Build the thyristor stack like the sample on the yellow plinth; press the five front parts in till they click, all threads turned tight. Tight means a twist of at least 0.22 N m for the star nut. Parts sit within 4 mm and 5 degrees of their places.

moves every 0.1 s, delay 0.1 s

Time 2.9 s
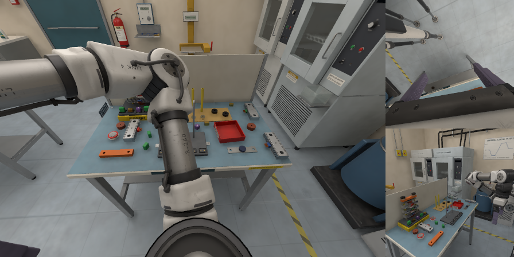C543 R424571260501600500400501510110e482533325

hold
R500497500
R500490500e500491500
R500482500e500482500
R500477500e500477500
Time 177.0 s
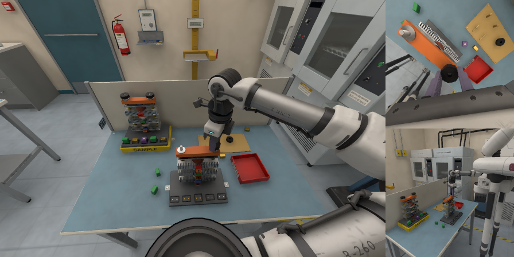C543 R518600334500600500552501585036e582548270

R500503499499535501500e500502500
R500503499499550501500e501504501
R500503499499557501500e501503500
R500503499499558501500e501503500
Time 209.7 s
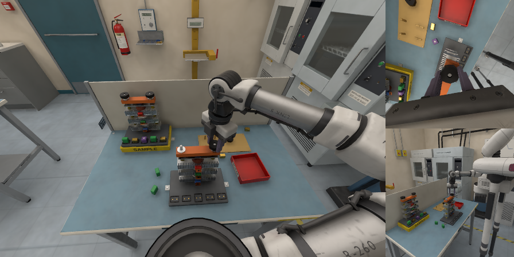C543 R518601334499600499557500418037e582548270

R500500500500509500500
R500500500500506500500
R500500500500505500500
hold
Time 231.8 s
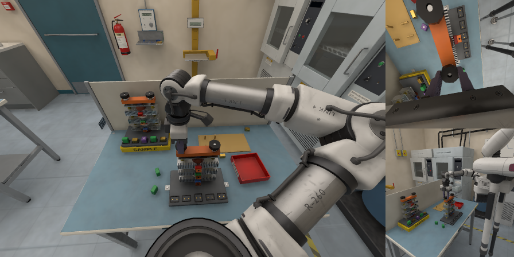C543 R488600333499600499506499400037e570544293

R501500500500445500500
R500500500500444500500e501528514
R499500500501444500500e499523512
R500500500501444500500e499509505
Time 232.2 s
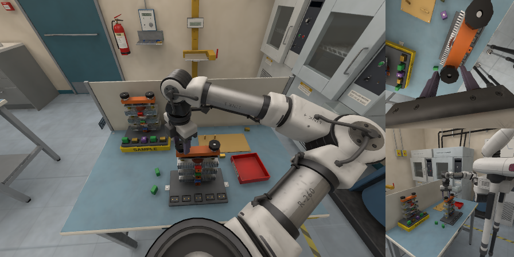C543 R489600333499600498571499430051e571555299

R500500500501444500500e500498499
R500500500500444500500e500499500
R500500500500444500500e500500500
R500500500500445500500e500501501
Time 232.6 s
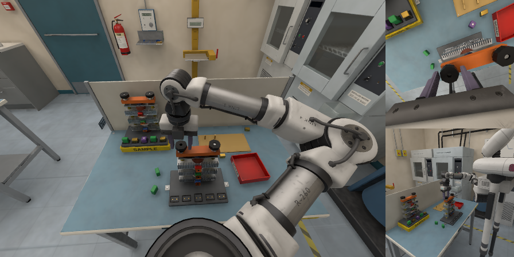C543 R489600333500600499600500504051e571557300

R500500500501445501500e500497498
R500500500501444501500e500504501
R500500500500444500500e500499500
R500501500500444500500e500499500
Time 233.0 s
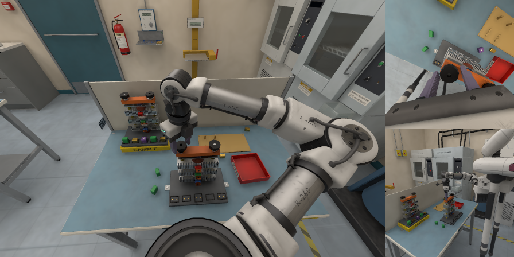C543 R489600333499600499565501576051e571558300

R500500500501444500500e500498499
R500500500501444501500e499503501
R500500500500444500500e500500500
R500500500500444500500e500497499
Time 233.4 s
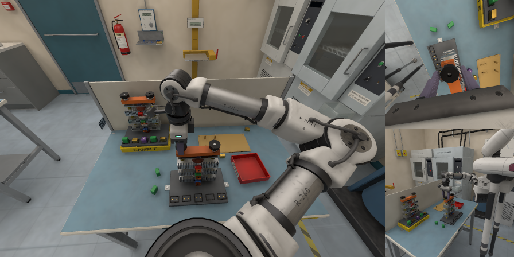C543 R489600333499600499488501599051e571558300

R500500500500444500500e500499500
R500500500500444500500e500499500
R500500500500444501500e500503501
R500500500501445501500e500498498
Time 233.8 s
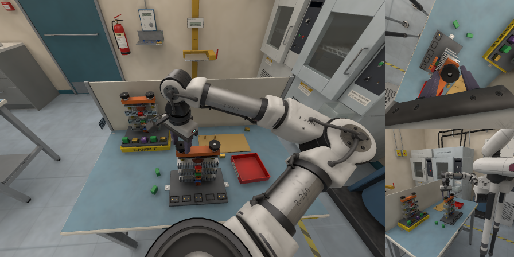C543 R489600333500600498419501559051e571557300

R500500500501445500500e500502501
R500500500501444500500e499499500
R500500500500444500500e499505503
R500500500500446500500
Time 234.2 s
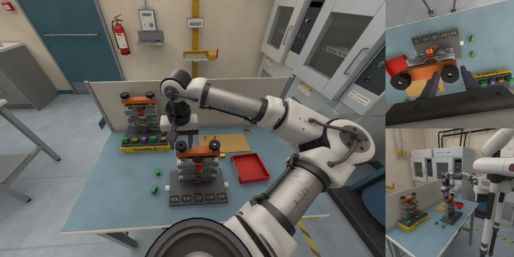C543 R488600333499600499402499481051e571558300

R500500500500453500500
R500500500501464500500
R500500500501480500500
R500500500500493500500
